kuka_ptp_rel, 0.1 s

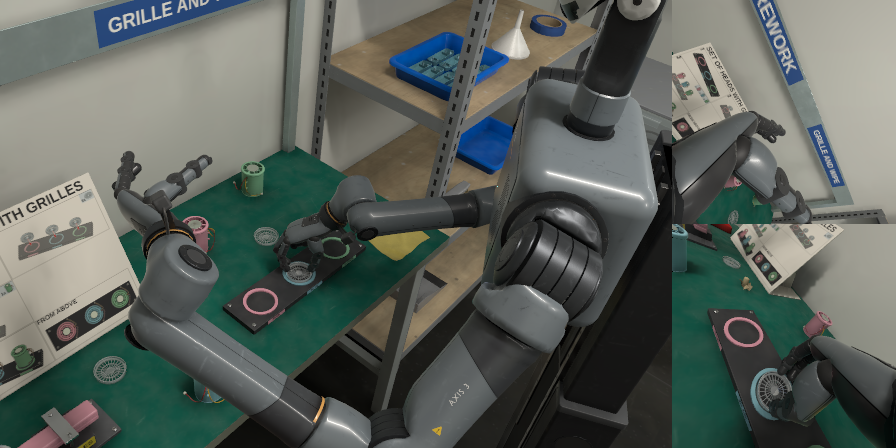R joints -9 22 -28 106 4 -53 25, 478 -172 38, -1 5 -100, 99 16 -1, 38, tips 15 20 124, 26 73 125, 6 76 124, -14 43 57. L joints 18 33 4 96 -82 54 -127, 600 151 491, 5 -99 13, -95 0 31, 96, tips 17 13 122, 29 -106 124, 6 -107 125, -13 -40 67. Torso joints 792. Camera 221 815 1042, 14 -75 -65, -96 -27 10

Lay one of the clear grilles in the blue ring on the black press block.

R: GRIP(45.2)
R: SET_thumb({thumb_x -0.4, thumb_y -8.5, thumb_z 0.9})
R: SET_index({index_x 0.5, index_y 5.7, index_z 0.4})
R: SET_middle({middle_x 0.0, middle_y 4.1, middle_z 0.8})
R: SET_ring({ring_x 0.1, ring_y -0.1, ring_z 2.1})
L: PTP_REL {A1 0.01, A2 -0.01, A3 0.00, A4 -0.05, A5 0.02, A6 0.01, A7 -0.03}
